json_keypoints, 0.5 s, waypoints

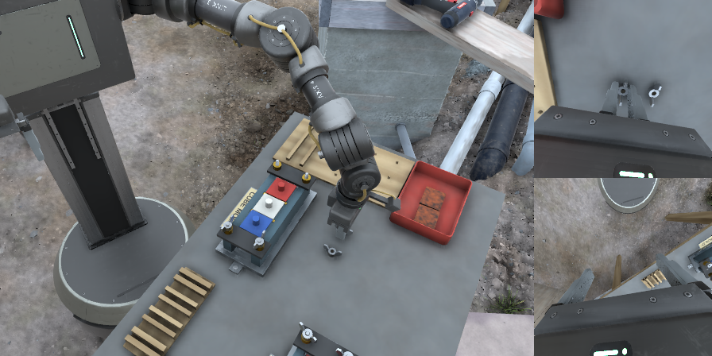R 362 -136 1138, 0 0 -100, 0 100 0, 110. L 649 430 864, 0 0 -100, 44 -90 0, 17. Base. Camera 1036 -23 1716, -54 35 -76, 53 85 1
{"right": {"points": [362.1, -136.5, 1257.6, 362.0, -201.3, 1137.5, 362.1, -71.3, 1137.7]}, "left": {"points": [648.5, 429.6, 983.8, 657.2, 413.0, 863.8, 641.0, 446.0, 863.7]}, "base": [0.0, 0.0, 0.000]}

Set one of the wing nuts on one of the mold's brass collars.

{"right": {"points": [361.5, -136.7, 1257.7, 361.5, -201.4, 1137.6, 361.5, -71.4, 1137.9]}, "left": {"points": [536.2, 400.6, 1083.8, 542.7, 392.3, 963.8, 530.1, 408.2, 963.7]}, "base": [0.0, 0.2, 0.000]}
